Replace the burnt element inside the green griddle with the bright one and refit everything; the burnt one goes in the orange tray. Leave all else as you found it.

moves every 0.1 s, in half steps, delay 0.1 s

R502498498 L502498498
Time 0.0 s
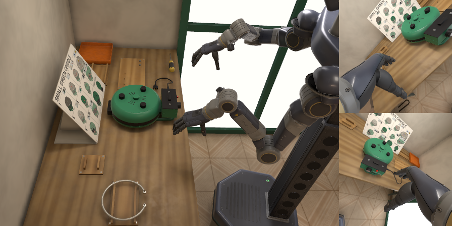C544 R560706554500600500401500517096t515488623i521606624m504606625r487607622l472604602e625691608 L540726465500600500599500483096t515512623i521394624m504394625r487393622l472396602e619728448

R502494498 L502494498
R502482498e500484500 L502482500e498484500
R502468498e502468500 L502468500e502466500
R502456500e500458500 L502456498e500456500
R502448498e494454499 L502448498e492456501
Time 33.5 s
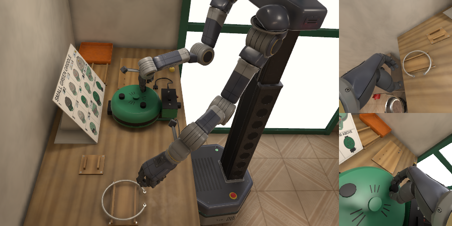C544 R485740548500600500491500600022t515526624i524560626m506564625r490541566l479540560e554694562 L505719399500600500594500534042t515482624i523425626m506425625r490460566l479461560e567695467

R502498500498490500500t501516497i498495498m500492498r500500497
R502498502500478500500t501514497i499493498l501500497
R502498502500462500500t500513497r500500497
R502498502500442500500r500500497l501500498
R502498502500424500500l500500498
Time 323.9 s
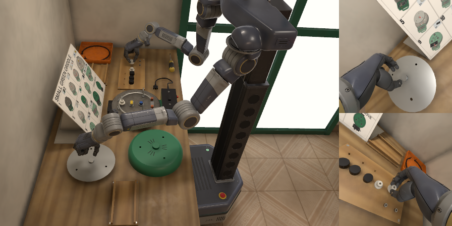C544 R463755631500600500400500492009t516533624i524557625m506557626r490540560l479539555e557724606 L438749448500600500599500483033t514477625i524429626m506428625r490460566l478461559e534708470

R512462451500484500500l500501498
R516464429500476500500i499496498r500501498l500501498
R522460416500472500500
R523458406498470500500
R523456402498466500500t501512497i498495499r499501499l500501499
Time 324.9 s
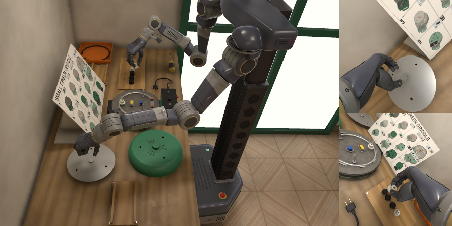C544 R473732583500600500420500441009t515533624i523557625m506557625r490542556l478542551e556724605 L438749448500600500599500483033t514477625i524429626m506428625r490460566l478461559e534708470

R526476396498466500500
R526486394498468500500
R526494394500468500500
R526500392500466500500e452488519
R526500392498466500500e442484515
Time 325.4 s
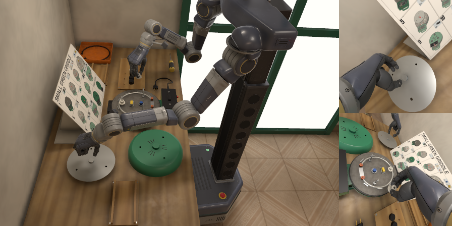C544 R480728556500600501440501420009t515533624i523557625m506557625r490543556l478542551e548722609 L438749448500600500599500483033t514477625i524429626m506428625r490460566l478461559e534708470

R526498394498468500500e433482506
R524498394498468502500e428478496
R523500402498470502500e431476486
R520500416498474500500e438478481
R515506435498480500500
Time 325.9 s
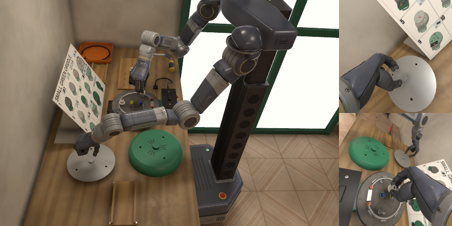C544 R487729525500600501469501405009t515533624i523557625m506557625r490543556l478542551e526715608 L438749448500600500599500483033t514477625i524429626m506428625r490460566l478461559e534708470

R511514453498486500500
R507524475498492502500
R503530492
R502520500
hold
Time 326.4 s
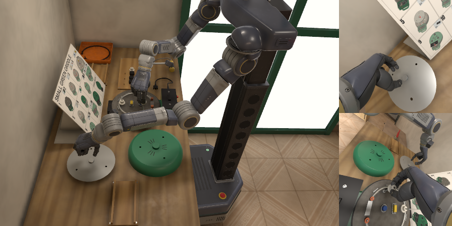C544 R488734518500600500476500403009t515533624i523557625m506557625r490543556l478542551e524715605 L438749448500600500599500483033t514477625i524429626m506428625r490460566l478461559e534708470

L502498502
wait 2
R502510502
R502518502
R502518500
R502514500
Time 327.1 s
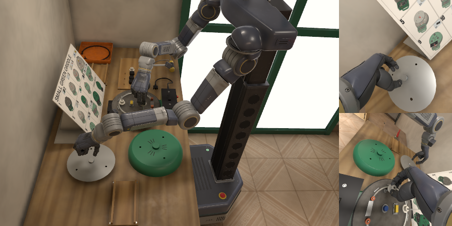C544 R488737518500600500476500403009t515533624i523557625m506557625r490543556l478542551e527716605 L438749448500600500599500483033t514477625i524429626m506428625r490460566l478461559e534708470

hold
hold
hold
hold
R502510502
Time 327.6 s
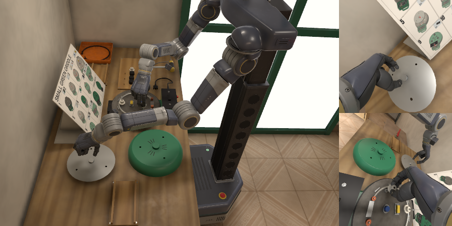C544 R488739518500600500476500403009t515533624i523557625m506557625r490543556l478542551e528717605 L438749448500600500599500483033t514477625i524429626m506428625r490460566l478461559e534708470

R502524502
R502536502
R502540500
R502532500
R502522502
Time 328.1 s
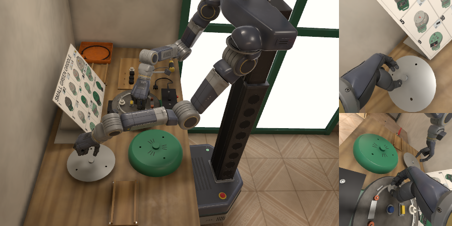C544 R488747518500600500476500403009t515533624i523557625m506557625r490543556l478542551e533719605 L438749448500600500599500483033t514477625i524429626m506428625r490460566l478461559e534708470

R502510502
hold
R502500500
hold
Rt499510498i500496499m500494498
Rt500503499i500499499m500498499
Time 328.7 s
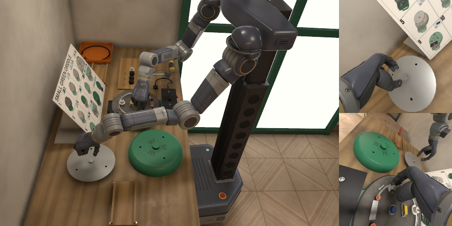C544 R488749518500600500476500403009t515533624i524557625m506557625r490543556l478542551e534719605 L438749448500600500599500483033t514477625i524429626m506428625r490460566l478461559e534708470

Rt500499500i500501500m500501500
Rt500498500i499502500m500502500
Rt500497500i500503500m500503500
Rt500496500i500504500m500504500
Rt500494500i500509500m500510500r500498503l500499501
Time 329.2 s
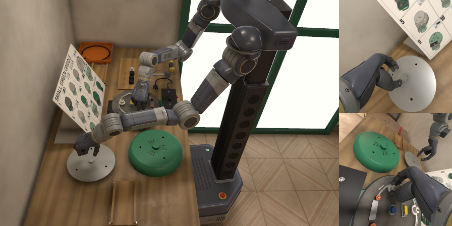C544 R488749518500600500476500403017t515529624i524560625m506560625r490543556l478542551e534719605 L438749448500600500599500483033t514477625i524429626m506428625r490460566l478461559e534708470

Rt500496500m500508500r500496505l501498505
R502496502r500499505l500499504
R502486502r500500503l500499503
R502474502r500500502l500500502
R502456500r500500502
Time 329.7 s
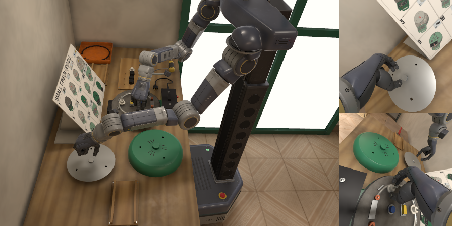C544 R488746518500600500476500403028t515525624i523568625m506568625r490541562l478540556e533719605 L438749448500600500599500483033t514477625i524429626m506428625r490460566l478461559e534708470

R502440502r500500502l501500502e459482505
R501436506500502498500r500500502
R499440512500504498500r500500502l500500502
R495458530500510500500r500500502l500500502
R490480551500516500500
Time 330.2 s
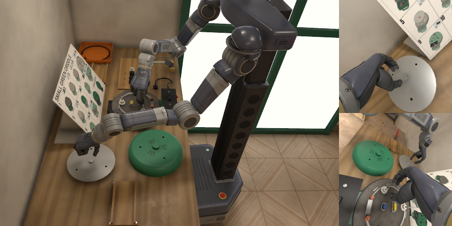C544 R487731521500600500472500404029t515525624i523568625m506568625r490541565l478539559e525715606 L438749448500600500599500483033t514477625i524429626m506428625r490460566l478461559e534708470

R485494575500524500500
R481500592500530500500
R478502604500534500500
R475502610500536500500
R475504612502538500500
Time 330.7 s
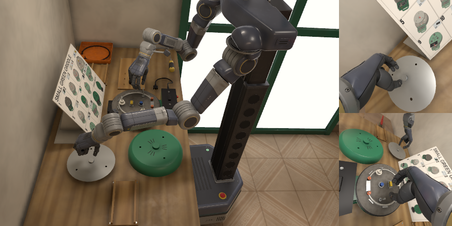C544 R481731547500600499445499416029t515525624i523568625m506568625r490541566l478539560e545722608 L438749448500600500599500483033t514477625i524429626m506428625r490460566l478461559e534708470

R477504612502538500500
R475504612502538500500
R475508612502538500500e527504489
R475518610502536500500e526502487
R478530608500536500500e522502480
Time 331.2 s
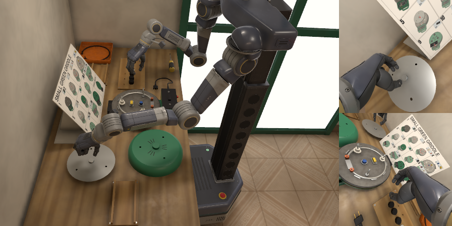C544 R474733577500600499419499441029t515525624i523568625m506568625r490541566l478539560e557724602 L438749448500600500599500483033t514477625i524429626m506428625r490460566l478461559e534708470

R478538604500538500500e518502480
R478542602502538500500e510502485
R478542602502538500500
R478542600502536500500
R479540594502534500500
